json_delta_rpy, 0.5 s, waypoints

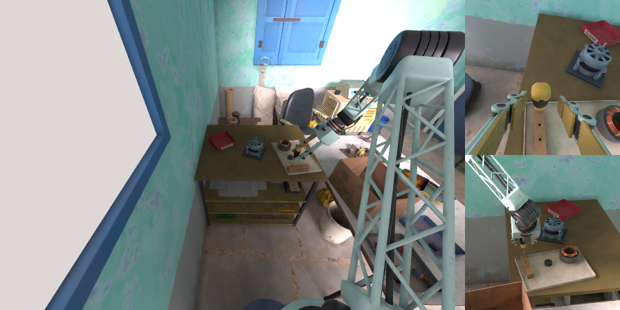R 862 -198 155, 1 59 -81, 100 0 1, 68. Base. Camera 64 210 837, 75 1 -66, 1 -100 0

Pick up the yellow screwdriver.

{"arm": {"position": {"x": 0.0, "y": 11.1, "z": -5.7}, "rotation": {"roll": -35.3, "pitch": 0.7, "yaw": 2.3}}, "base": {"forward": 0.0, "left": -0.1, "turn_left": 0.0}}
